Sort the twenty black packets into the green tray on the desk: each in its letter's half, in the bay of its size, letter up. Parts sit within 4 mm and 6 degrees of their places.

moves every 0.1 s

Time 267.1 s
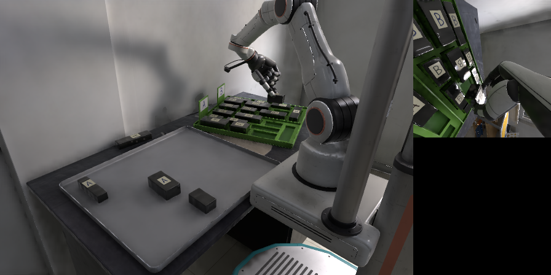C527 R577612577555576464540514591030t521532676i521603678m509564589r485560579l469560572e562512479

R531527520516502493500
R519527512510501495500
R510523506506500497500
R503516502503499498500
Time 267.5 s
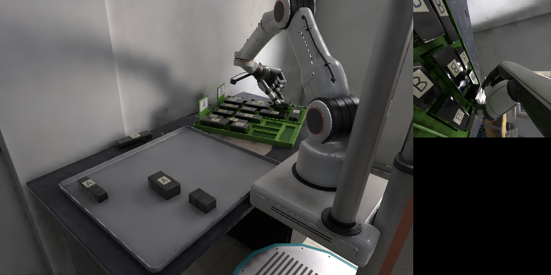C527 R585623583558576473542500591030t521532676i521603678m509564589r485560579l469560572e563516484

R501508500
R500503499
hold
hold
hold
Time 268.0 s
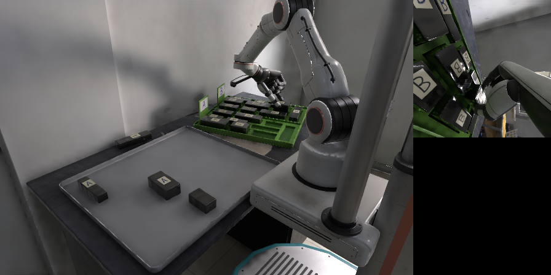C527 R585625583559576473542499591030t521532676i521603678m509564589r485560579l469560572e562517485

hold
hold
R499498498
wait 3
R500500499500500499500
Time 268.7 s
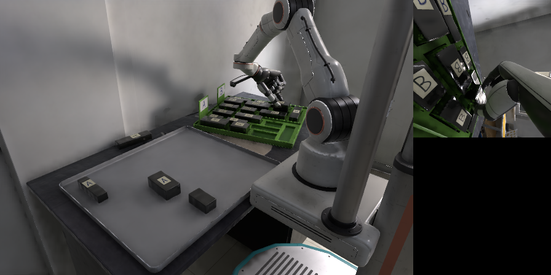C527 R585624583559576474542499591030t521532676i521603678m509564589r485560579l469560572e562517485

R498502498499500498500
R497503497499500497500
R499504497
R500505498t501527493
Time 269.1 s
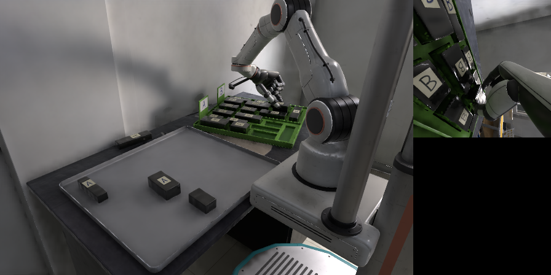C527 R584626582562574473542499591030t521532676i521603678m509564589r485560579l469560572e561519486

R500505499
R500505499
R500504499
R500503499
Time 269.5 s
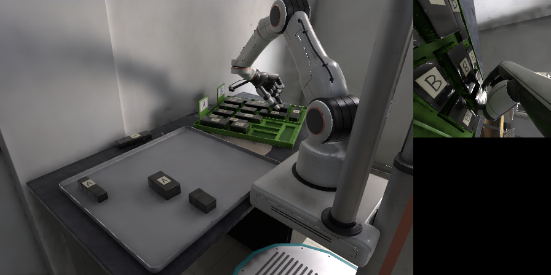C527 R584629582562574473542499591030t520532676i521603678m509564589r485560579l469560572e561520487

hold
hold
hold
R501499500t501514497i502485497
R502499501t499500500i500499500
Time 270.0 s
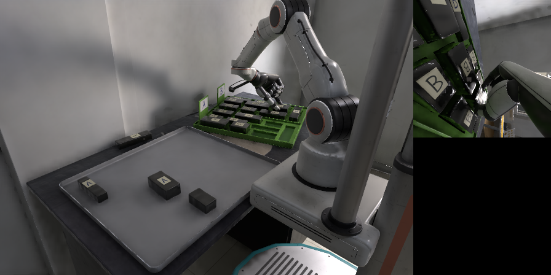C527 R584629583562574473542499591031t520531676i521603678m509564589r485560579l469560572e560520487

R501499501t500499500i500501500
R500498500t500499500i500502500
R500494499t500499500i500502500
R500489499500500500500t500498500i500502500
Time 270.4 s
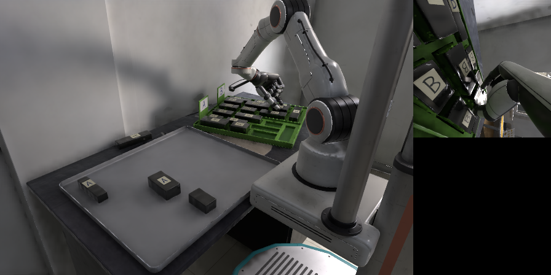C527 R584628583562574473542499591035t520529676i521606678m509564589r485560579l469560572e561520487

R499481498499500501500t500496500i500503500m500500501r500500501l500500501
R495475495497499502500t501496500i500502500m500499507r501496504l500500504
R486474489493498505500m500499508r500497509l501497507
R476478482488496509500m500500508r500499506l502495506
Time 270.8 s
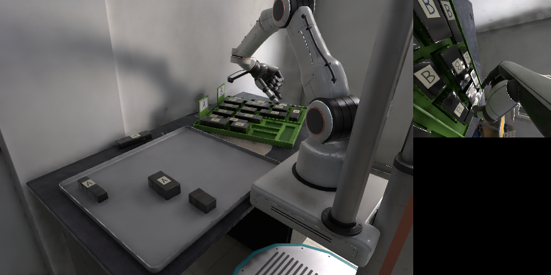C527 R580618579558575469539508592039t521525676i521608678m509563596r486557586l469557578e562515483

R465484476483494513500m499500508r500500504l501497506
R456488470480492516500m499499507r500500503l501499505
R450490467479490519500m500499506
R450491466480490520500m500500502r500500503
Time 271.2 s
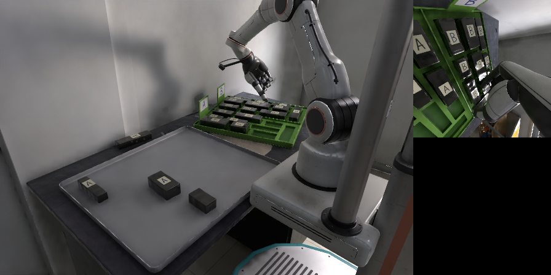C527 R560614566547576454521541589039t521525676i521608678m509562604r486557590l470555583e561510477

R447492466481489522500m500500502r500500503l500500501
R446493466483489523500r500500503
R446494466485490523500
R446494467487490524500
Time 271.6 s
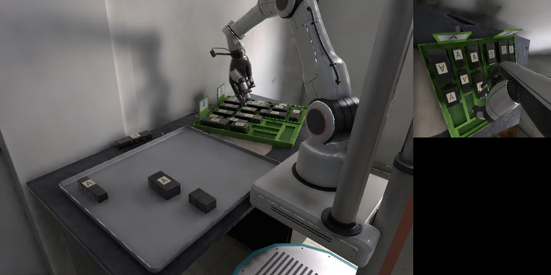C527 R536611551532576443489563577039t521525676i521608678m509562605r486557593l469555584e561507473

R444495467489490525500r500500501
R444497467490490525500
R443498468492491526500
R443498469495492526500
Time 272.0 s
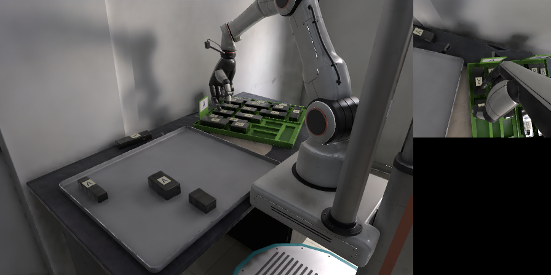C527 R511610537516576437454562564039t521525676i521608678m509562605r486557594l469555584e560506471

R444499470497494526500
R443500471499495527500
R444502473501497527500
R443503473503498526500
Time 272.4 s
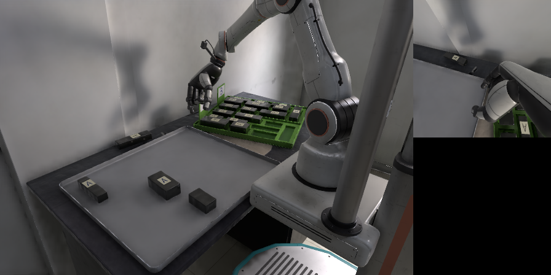C527 R485611525493578438429540558039t521525676i521608678m509562605r486557594l469555584e559504467

R445506475505501524500
R446507477507503523500
R452508480508505520500
R457509482509507516500
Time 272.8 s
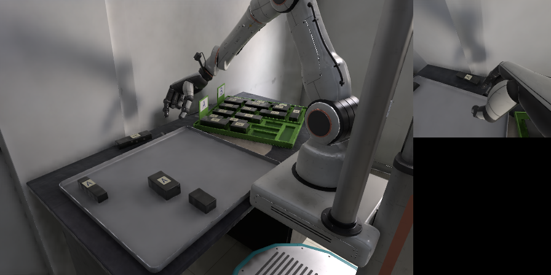C527 R461614517469578446422512562039t521525676i521608678m509562605r486557594l469555584e555503464

R461510484509508513500
R465511486508508510500
R468512488508508508500
R470512488508508506500
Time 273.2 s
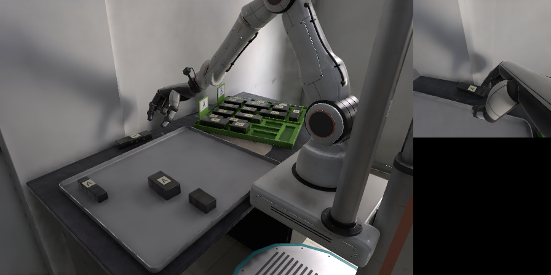C527 R444618512454579459428493569039t521525676i521608678m509562605r486557594l469555584e550503460

R470514490507508505500
R471517495507508504500
R476519498506507502500
R486514501
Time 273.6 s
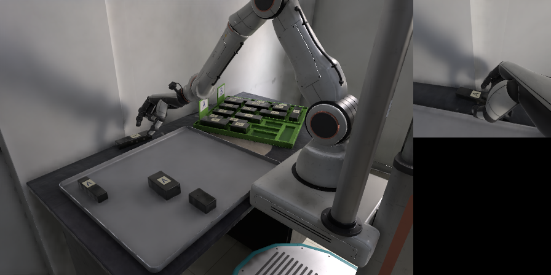C527 R432625510448580471435485574039t521525676i521608678m509562605r486557594l469555584e543506459

R495507503
hold
R500500501500501500500
hold
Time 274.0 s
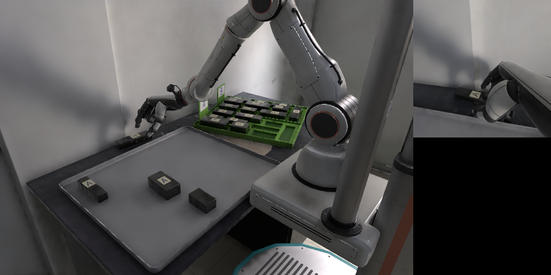C527 R432627512447580471436485575039t521525676i521608678m509562605r486557594l469555584e541508460

hold
Rt500501500i500499500
R499500502t501509499i501491499m500500499r500500499l501500499
R498501503t500502500i500498500m500500501r499500500l501500500
R498502504t501507499i501493499m500500499r500500499
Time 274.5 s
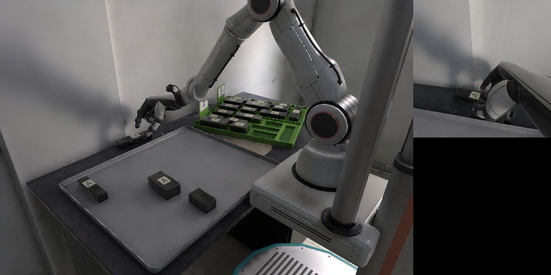C527 R431627512447580471436485575031t522530676i522603678m509562605r486557593l470555584e540508461

R498502504t501518497i502482497m500500496r500501497l500501498
R498502504t500501500i500498500m500500501r501500500l500500501
R499502503500501501500t499494501i499506501m500500502r500500501
R500503502
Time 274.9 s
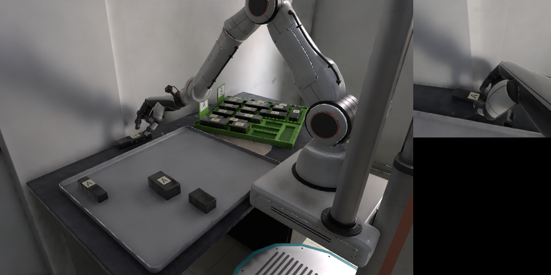C527 R430628514447580471436485575025t522534676i522599678m509562605r486557593l470555584e539510462

R501504501
R501504500
R501505499
R501505499
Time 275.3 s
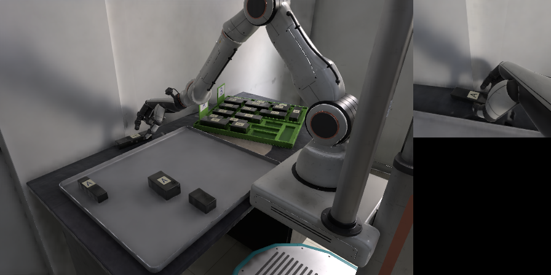C527 R430631514447580472436484576032t521529676i522604678m509562605r486557594l470555585e538511463

R501505500
R501504500
R501504500
R500505500
